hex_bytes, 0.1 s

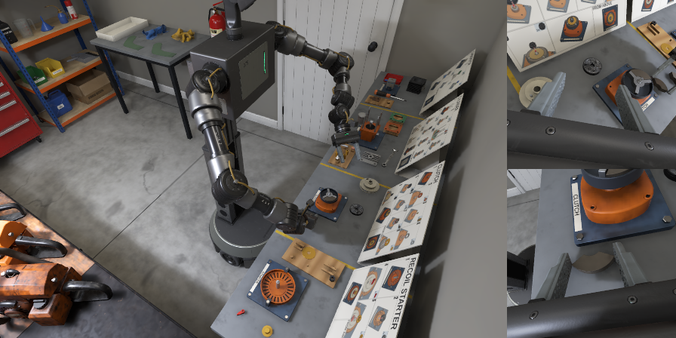R 175 1075 781, 40 62 68, 86 0 -51, 55. L 374 928 964, 17 57 -80, -98 0 -21, 66. Base. Camera 1100, -4 71 71, 100 6 0

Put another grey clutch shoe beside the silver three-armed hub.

8BE8107827C180283A95F800800800800800800655800800800
